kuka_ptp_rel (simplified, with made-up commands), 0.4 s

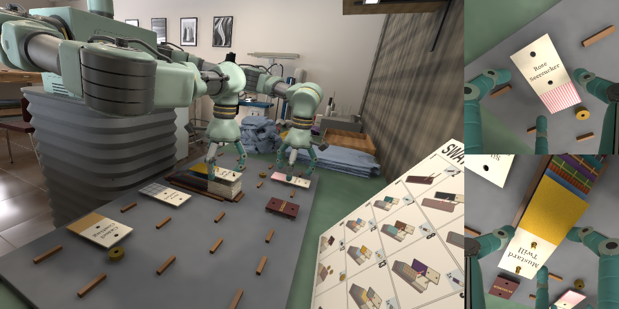R joints 81 11 -88 101 -136 113 144, 433 25 80, 0 0 -100, 0 100 0, 74, tips 0 -47 147, 38 23 146, -37 23 146. L joints 83 30 -92 69 -125 99 -81, 606 218 50, 0 0 -100, 0 -100 0, 92, tips 0 54 147, 46 -27 147, -47 -27 147. Torso joints 346. Base. Camera 693 -482 330, -39 86 -34, 90 44 8

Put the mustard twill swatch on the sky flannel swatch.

R: PTP_REL {A1 -1.32, A2 0.06, A3 -0.69, A4 -0.46, A5 -0.91, A6 -1.07, A7 0.12}
R: GRIP(59.3)
L: GRIP(92.7)
